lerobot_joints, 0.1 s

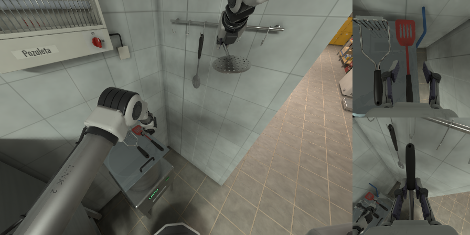R joints 166 -8 86 -13 -33 -156, 667 -231 1514, 74 -18 -64, -21 -98 4, 18. L joints 111 -19 80 -69 -18 -55, 702 155 983, 47 26 -84, 63 -77 12, 58. Torso joints 810. Camera 139 -7 1628, 73 -5 -68, -8 -100 0
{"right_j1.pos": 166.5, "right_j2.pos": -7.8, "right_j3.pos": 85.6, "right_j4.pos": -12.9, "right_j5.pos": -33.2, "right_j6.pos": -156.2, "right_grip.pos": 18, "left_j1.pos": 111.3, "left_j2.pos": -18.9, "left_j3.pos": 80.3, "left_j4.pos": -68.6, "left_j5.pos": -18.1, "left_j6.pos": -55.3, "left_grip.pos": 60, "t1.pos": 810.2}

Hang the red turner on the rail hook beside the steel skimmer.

{"right_j1.pos": 165.9, "right_j2.pos": -6.9, "right_j3.pos": 85.0, "right_j4.pos": -15.9, "right_j5.pos": -31.3, "right_j6.pos": -157.2, "right_grip.pos": 0, "left_j1.pos": 111.2, "left_j2.pos": -18.9, "left_j3.pos": 80.2, "left_j4.pos": -68.5, "left_j5.pos": -18.2, "left_j6.pos": -55.4, "left_grip.pos": 60, "t1.pos": 810.2}
